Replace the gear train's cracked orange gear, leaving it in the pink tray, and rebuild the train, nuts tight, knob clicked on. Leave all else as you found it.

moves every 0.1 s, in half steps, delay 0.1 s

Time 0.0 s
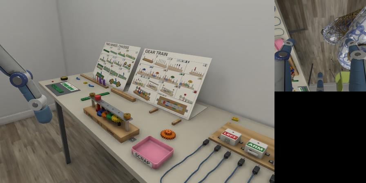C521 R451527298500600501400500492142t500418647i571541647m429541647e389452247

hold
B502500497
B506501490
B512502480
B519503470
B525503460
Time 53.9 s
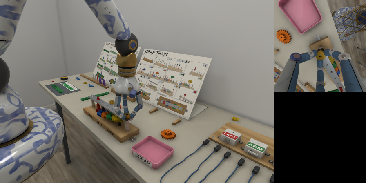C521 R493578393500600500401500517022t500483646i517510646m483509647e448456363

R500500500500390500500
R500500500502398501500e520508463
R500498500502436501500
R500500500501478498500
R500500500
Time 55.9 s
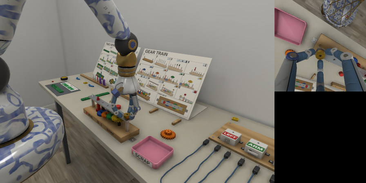C521 R493578393500600500435500576034t500475646i521512646m479512647e448455363

R500500500497608501500
R500502500499608502500
R500500500500606500500
R498500499500606500500
R498500499498608499500
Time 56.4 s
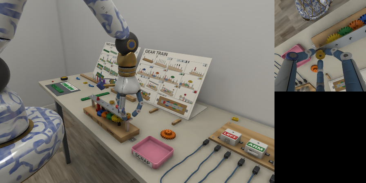C521 R493578393500600500531500595034t500475646i521512646m479512647e445455369

R500500500498608499500
R500500500500606500500
R500500500500606500500
R500500500498608499500
R500500500498608499500
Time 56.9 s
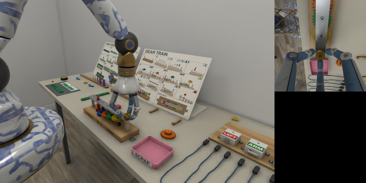C521 R493578393500600500599500514034t500475646i521512646m479512647e442455374

R500500500500606500500
R501500498500606500500
R501500498498608499500
R500500500498608499500
R500500500499606497500
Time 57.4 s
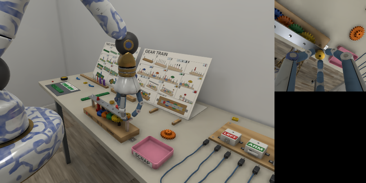C521 R493578393499600500563500423034t500475646i521512646m479512647e440456380

R500500500499606497500
R498500499500608500500
R498500499500608500500
R500500500498606499500
R500500500498606499500
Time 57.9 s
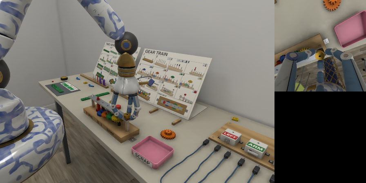C521 R493578393500600500467500406034t500475646i521512646m479512647e436458387

R500500500498608499500
R500500500500608500500
R500500500500600500500e484518539
R500500500498560499500
R499500502498520499500
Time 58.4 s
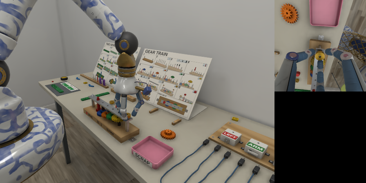C521 R493578393500600500404500472034t500475646i521512646m479512647e433462397

hold
R501500498500500500500
Rt500502500i498499500m503498500
Rt500504500i496498500m505497500
Ri496498500
Rt500504501i496498500m505497500
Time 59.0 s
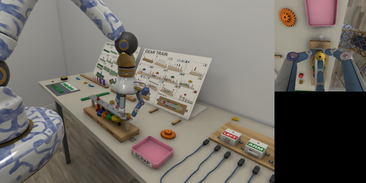C521 R493578393500600500403500476029t500477646i520511647m481511647e432462398

Rt500504500i496498500m500500499
Rt500501500i499499500m503498499
R500500500t500504498i494497497m508495496
Rt500507496i491495495m513493494
R500500500500492500500
R500498500500454500500m511494495
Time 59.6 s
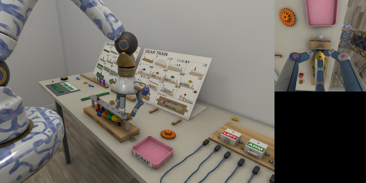C521 R493578393500600500403500476023t500481646i516509646m483510647e432462398

R500498500502412501500
R500498500502394501500m511493494
R500498500500390500500t500508497i490495495m513493494
R500498500500390500500t500509496i489494494m514492493
R500498500502390501500t500510496i488494494
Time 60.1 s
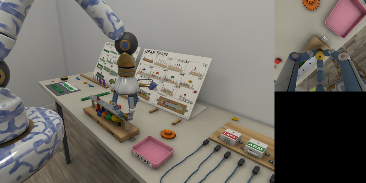C521 R493578393500600500446500416022t500480646i516509646m483509647e435459391

R498498499502390501500m514492493
R498498499500390500500
R498498499500390500500
R498498499501390503500
R498498499501390503500
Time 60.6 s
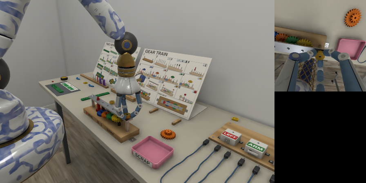C521 R493578393501600500546500411022t500481646i516508646m484509646e438456383

R498500499500392500500
R499500497500392500500
R499498497501390503500
R499498497501390503500
R499500497502390501500
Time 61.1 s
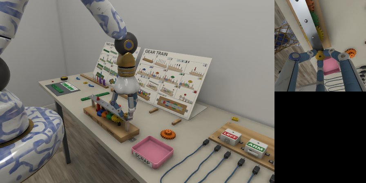C521 R493578393500600500600500495022t500481646i516508646m484510646e441455377

R499500497500390500500i487495494m513491493
R499498497500390500500
R501498498502390501500
R501500498501390503500
R501500498500390500500
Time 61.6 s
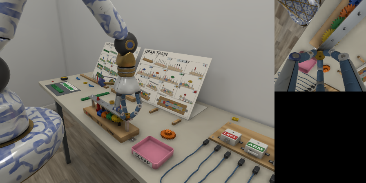C521 R493578393500600500554500584022t500481646i516509646m484509647e444455370

R501498498500390500500
R501498498500390500500
R501500498500390500500
R500500500502390501500
R500498500502390501500
